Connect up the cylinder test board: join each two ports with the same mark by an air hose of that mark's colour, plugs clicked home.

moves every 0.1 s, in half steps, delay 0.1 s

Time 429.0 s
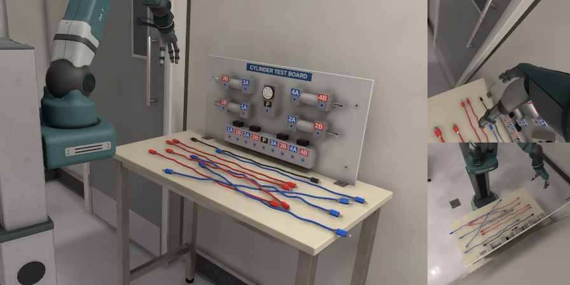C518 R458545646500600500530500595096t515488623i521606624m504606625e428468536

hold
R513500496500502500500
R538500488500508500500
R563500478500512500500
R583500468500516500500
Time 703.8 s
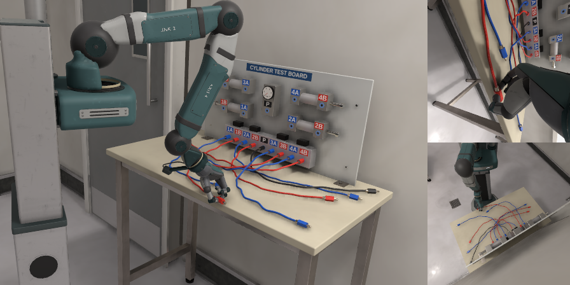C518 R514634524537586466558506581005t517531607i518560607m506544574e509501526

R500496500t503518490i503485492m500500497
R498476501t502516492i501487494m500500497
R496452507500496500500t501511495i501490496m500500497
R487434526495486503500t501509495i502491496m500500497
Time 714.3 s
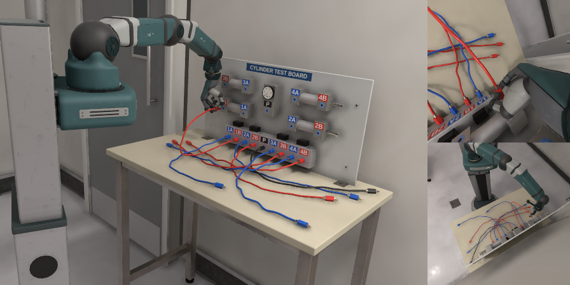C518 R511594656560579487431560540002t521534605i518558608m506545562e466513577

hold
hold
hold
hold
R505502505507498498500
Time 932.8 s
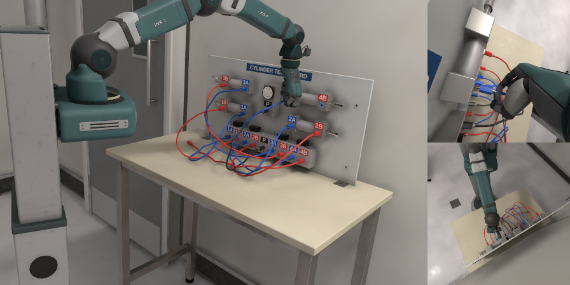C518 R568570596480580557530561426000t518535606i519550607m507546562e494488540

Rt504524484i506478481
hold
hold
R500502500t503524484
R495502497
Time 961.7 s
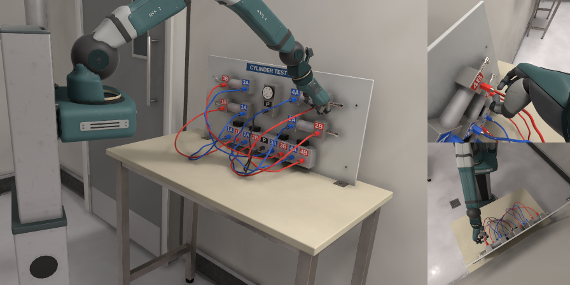C518 R590570579511571570572543445005t517532608i518561609m507544567e492476526

Rt499495499
hold
R496490491500502500500i500499500
R492476475500504500500
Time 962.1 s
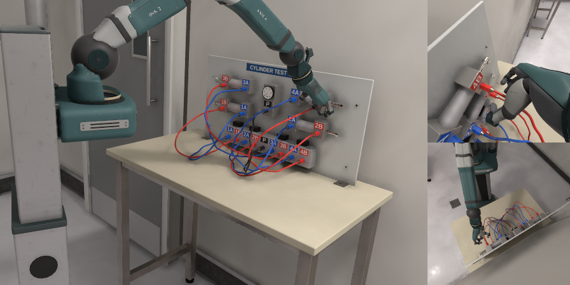C518 R590570579511571570572543445034t515513610i515581610m507544574e492476526

R481464460500504500500
R468456447500506500500
R457458435496502499500
R451468426493496496500
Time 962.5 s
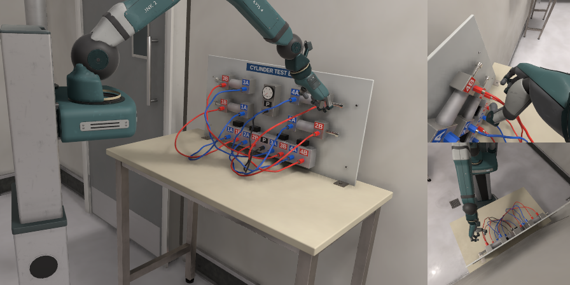C518 R587563571514571570570543443034t515513609i515580610m507544574e487468522

R449482417487492495500
R452492412485488494500
R455496410483488494500
R457498411481486495500
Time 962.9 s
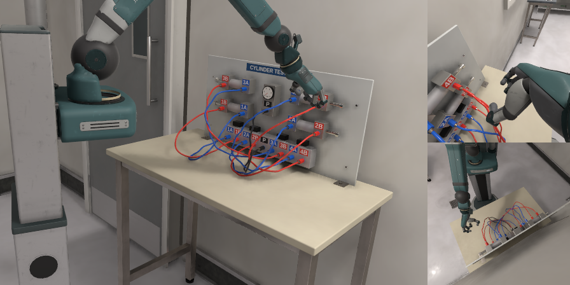C518 R576559554514575564574535443034t515513609i515580610m507544574e478458514

R457498409481486495500
R457498409481488495500
R460500413481488495500
R463500418483490496500
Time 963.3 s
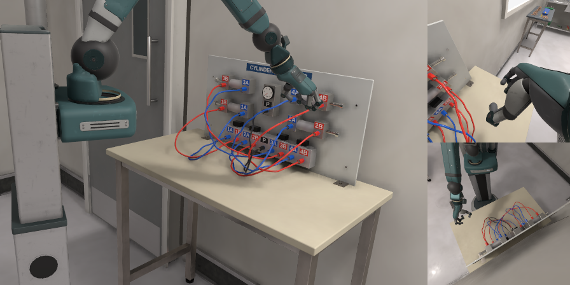C518 R567558535512583555581524446034t515513609i515580610m507544574e470452507

R470500431484492498500
R476500447488494499500
R484500465492496500500
hold
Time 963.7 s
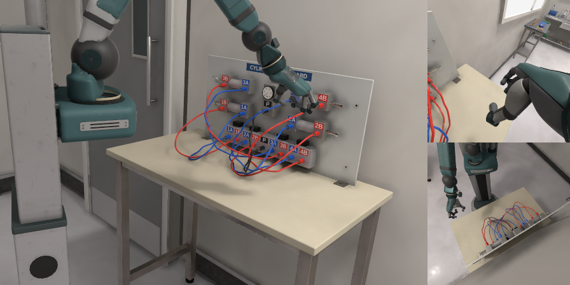C518 R560559520511588546584516449034t515513609i515580610m507544574e464449502

hold
R500500498
R500500498
hold
hold
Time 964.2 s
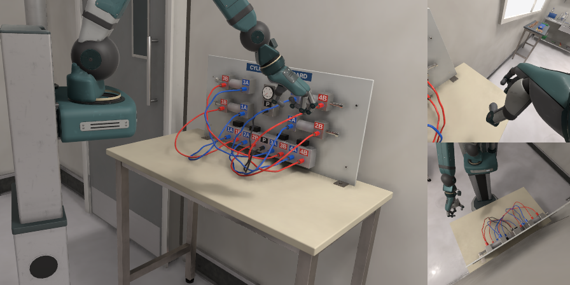C518 R560559518511589544585515449034t515513609i515580610m507544574e463449502

R502500500
hold
hold
hold
hold
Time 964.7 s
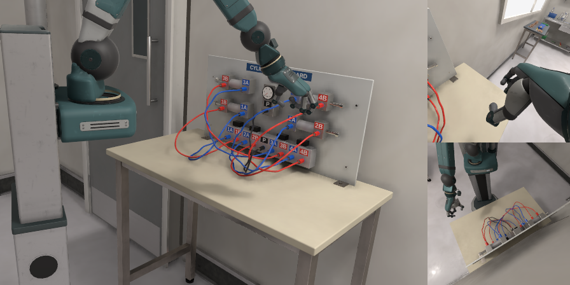C518 R560559518511589544585515449034t515513609i515580610m507544574e463449502

hold
hold
hold
hold
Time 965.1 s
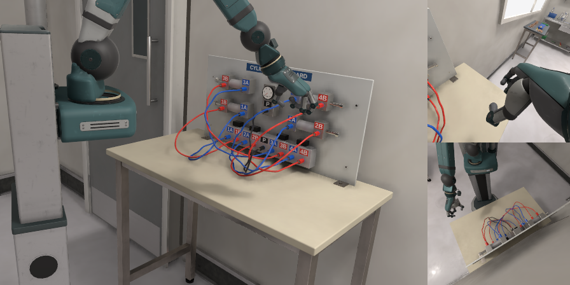C518 R560559518511589544585515449034t515513609i515580610m507544574e463449502

done
